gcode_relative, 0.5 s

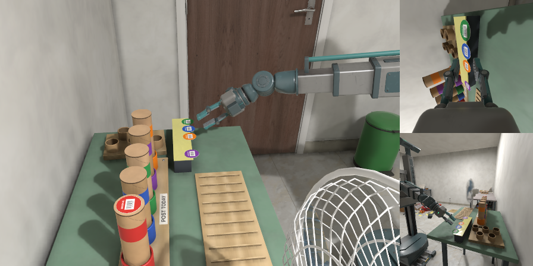R 819 -217 82, 84 0 -54, -54 0 -84, 30. Base. Camera 923 722 599, -8 -85 -51, -100 9 0

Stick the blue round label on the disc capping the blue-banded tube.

G91 G1 X5.5 Y-1.0 Z-4.5 A0.1 B-0.3 C0.2 S30.0
